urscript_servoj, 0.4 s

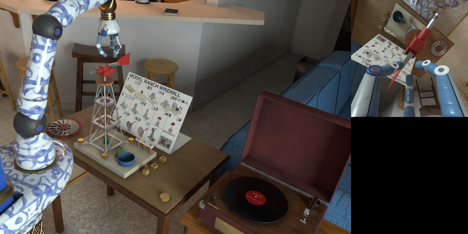R joints 13 14 8 69 -4 96 -86, 493 -61 484, 2 -3 -100, 18 98 -3, 31, tips 0 -24 147, 20 12 147, -20 12 147. Torso joints 538. Base. Camera -702 -831 1009, 81 30 -51, 39 -92 8
servoj([0.2255, 0.2402, 0.1383, 1.2005, -0.0650, 1.6787, -1.4943])
rq_move(200)
set_thumb([0.000, -0.024, 0.147])
set_index([0.020, 0.012, 0.147])
set_middle([-0.020, 0.012, 0.147])
set_torso([0.538])
set_base([0.000, 0.000, 0.0000])

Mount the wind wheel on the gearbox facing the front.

servoj([0.2250, 0.2418, 0.1383, 1.1938, -0.0655, 1.6847, -1.4944])
rq_move(178)
set_thumb([0.000, -0.034, 0.150])
set_index([0.029, 0.017, 0.150])
set_middle([-0.029, 0.017, 0.150])
